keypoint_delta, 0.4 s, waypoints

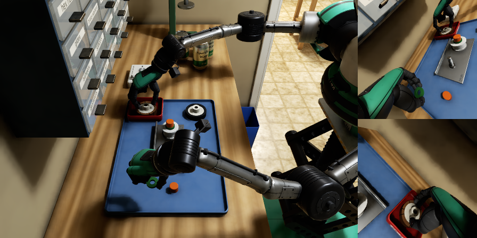R -118 630 765, -1 100 0, -98 -1 -21, 37, tips 15 21 124, 24 73 125, 6 73 125, -10 40 66, -22 39 59. L -69 593 416, 0 100 0, 82 0 -57, 22, tips 15 -26 125, 24 -63 126, 6 -65 125, -10 -43 56, -22 -42 51. Base. Camera 681, 0 68 73, 100 1 0

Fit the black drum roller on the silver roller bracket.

R552458497505501501496501499t500499500i500500500m500500500r500500500l500500500 L500500500488500508512500491t502488497i498509498m500503499r500500500l500500500 B500500500
